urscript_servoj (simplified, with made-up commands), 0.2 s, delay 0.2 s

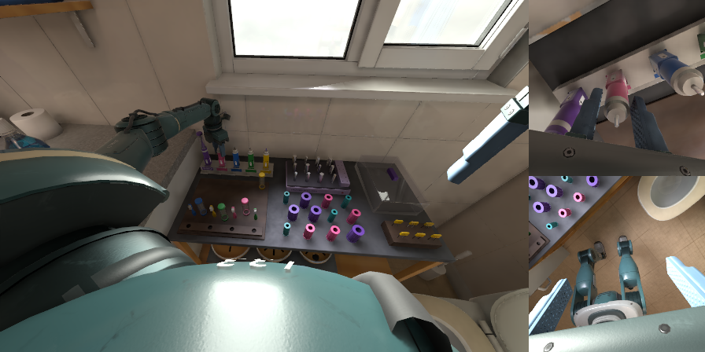R joints 133 39 -95 113 -51 98 -105, 328 -129 468, 0 0 -100, 0 -100 0, 110. L joints 65 52 -71 40 81 -78 -23, 523 545 98, 0 0 -100, -18 -98 0, 34. Torso joints 445. Base. Head 32 47. Camera 97 42 605, 58 36 -73, 53 -85 0
right: servoj([2.3212, 0.6872, -1.6557, 1.9707, -0.8826, 1.7058, -1.8349])
right: rq_move(0)
left: servoj([1.1422, 0.8993, -1.2452, 0.7001, 1.4118, -1.3584, -0.4100])
left: rq_move(176)
set_torso([0.445])
set_base([0.000, 0.000, 0.0000])
set_head([0.5576, 0.8162])

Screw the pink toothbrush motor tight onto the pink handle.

left: servoj([1.1693, 0.9025, -1.3144, 0.7031, 1.4502, -1.3430, -0.5606])
left: rq_move(206)
set_base([0.000, 0.000, -0.0002])
